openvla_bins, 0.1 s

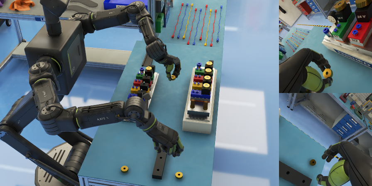R 98 206 1334, 4 78 62, 98 10 -19, 41, tips 15 19 124, 24 74 125, 6 75 125, -10 40 66, -22 39 59. L 156 -78 1766, 5 78 63, -66 50 -57, 19, tips 15 -30 124, 24 -64 125, 7 -65 125, -10 -42 57, -22 -42 51. Base. Camera 1122, -3 -79 -62

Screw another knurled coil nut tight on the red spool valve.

128 128 128 128 128 128 108 128 128 128 128 128 128 128 128 128 128 128 128 128 128 128 114 124 122 128 142 140 11 128 128 128 128 128 128 128 128 128 128 128 128 128 128 128 128 128 128
